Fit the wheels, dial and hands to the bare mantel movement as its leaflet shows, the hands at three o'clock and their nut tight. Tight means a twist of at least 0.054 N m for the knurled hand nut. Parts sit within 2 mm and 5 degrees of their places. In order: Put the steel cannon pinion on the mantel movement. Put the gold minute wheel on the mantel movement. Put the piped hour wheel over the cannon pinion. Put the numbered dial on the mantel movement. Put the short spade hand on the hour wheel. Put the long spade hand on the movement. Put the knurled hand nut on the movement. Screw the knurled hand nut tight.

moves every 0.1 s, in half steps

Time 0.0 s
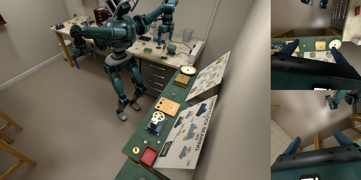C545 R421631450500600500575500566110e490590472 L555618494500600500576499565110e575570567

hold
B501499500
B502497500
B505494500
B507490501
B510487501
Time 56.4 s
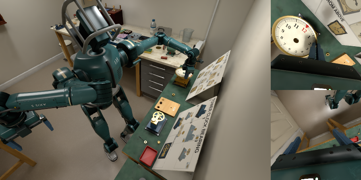C545 R400631320500600500573500568110e469590344 L598677460500600504494504400004e550620517

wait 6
L500500500
L502504501
L502508501
L500510500
L500510500
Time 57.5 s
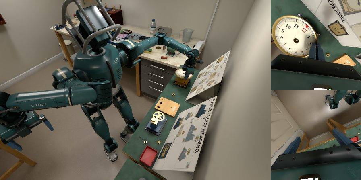C545 R400631320500600500573500568110e469590344 L598679461500600504494504400004e550620517

L500508500
L500508500
L500510500
L500510500502500501500
L500510500
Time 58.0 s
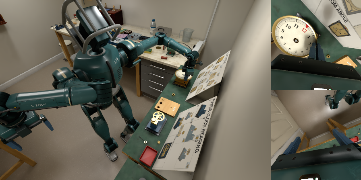C545 R400631320500600500573500568110e469590344 L598682460500600504494504400004e550620516

L500510500
L500510500
L500508500
L500508500
L500510500
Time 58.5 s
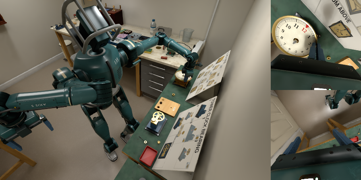C545 R400631320500600500573500568110e469590344 L599685460500600504494504400004e551620516

L499510502
L499508502
L500506500
L500506500
hold
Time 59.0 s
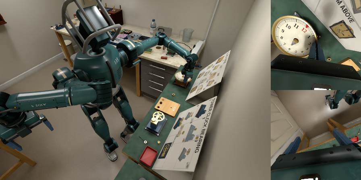C545 R400631320500600500573500568110e469590344 L598687460499600504494504400004e551620516

hold
L500500500501500498513
hold
hold
hold
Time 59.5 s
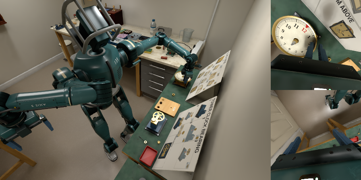C545 R400631320500600500573500568110e469590344 L598687460500600504494504400017e551620516

L500496500
L500488500
L500466494500502500515
L500440484499504498500
L502422461498510491500
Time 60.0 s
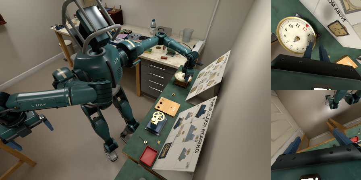C545 R400631320500600500573500568110e469590344 L598680459501600504492504400028e551620516

L506414433498516485500
L507420408495522480500
L508438390492526475500e534474451
L506462379491528473500e533468447
L505482375489528472500
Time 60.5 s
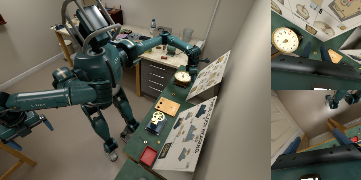C545 R400631320500600500573500568110e469590344 L600661434521598496472502404032e559614505

L507494377488528474500
L507502377486528475500
L506514390486526477500
L502530409488522482500
L502550438491516487500
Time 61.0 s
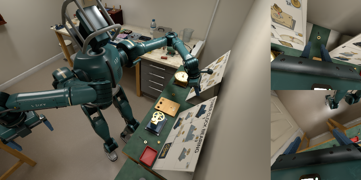C545 R400631320500600500573500568110e469590344 L601663403538590479450501413032e566611490

L503568466494508492500
L501574488e505514489
L501566498e504512493
L500548500e502508492
L499530502
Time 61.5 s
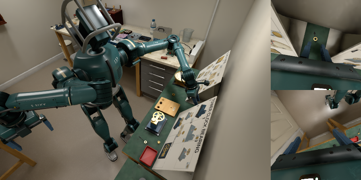C545 R400631320500600500573500569110e469590344 L601680399541588475447500415032e568614485

L499512502
L500502500
L500502500
hold
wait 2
L502502501
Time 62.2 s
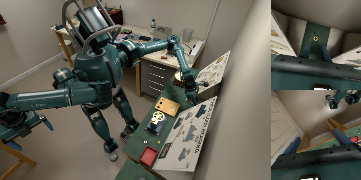C545 R400631320500600500573500568110e469590344 L601682399541588475447500415032e568614485

L502504499
L505510497500502500500
L508518494
L512530493
L517536490
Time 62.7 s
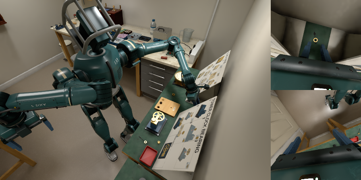C545 R400631320500600500573500568110e469590344 L603687397540588475447500415032e568616483

L520542489
L520542487
L520542487
L519538491
L515532492
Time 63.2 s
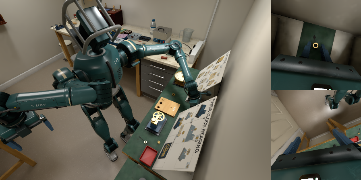C545 R400631320500600500573500568110e469590344 L609698394540588474447500415032e570620476

L510522492
L505512495501500498500
L502506499
hold
hold
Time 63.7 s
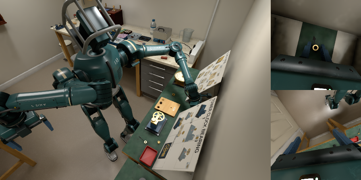C545 R400631320500600500573500568110e469590344 L610701393541588475447500415032e570621474

L500500500500500500468
hold
hold
hold
hold
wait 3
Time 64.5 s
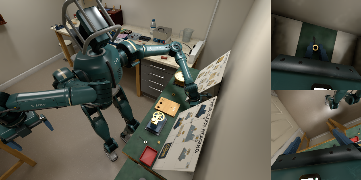C545 R400631320500600500573500568110e469590344 L610701393541588475447500415019e570621474

L498494501
L495484503
L488468507
L480454513
L472440517e493474533
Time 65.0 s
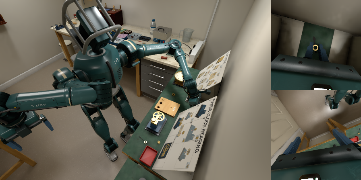C545 R400631320500600500573500568110e469590344 L606693395541588475447500415019e570619478

L470432519
L470438517499500502500
L475448514
L485460508
L493466504
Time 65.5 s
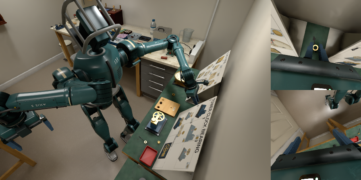C545 R400631320500600500573500568110e469590344 L600678399541588474447500415019e567614486

L498454508500504500500
L500436516500512500500
L501426535500528500500
L499432556500542500500
L499452572500554500500
